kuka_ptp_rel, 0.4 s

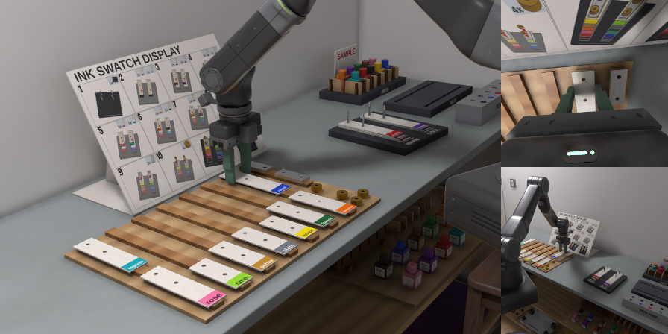R joints -40 62 71 0 47 18, 548 331 27, 0 0 -100, 38 -93 0, 39. Torso joints 466. Base. Camera -626 911 566, 82 -43 -37, -48 -88 -4

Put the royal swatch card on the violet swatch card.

PTP_REL {A1 0.34, A2 -3.08, A3 0.61, A4 0.00, A5 2.45, A6 -0.34}
GRIP(0.0)
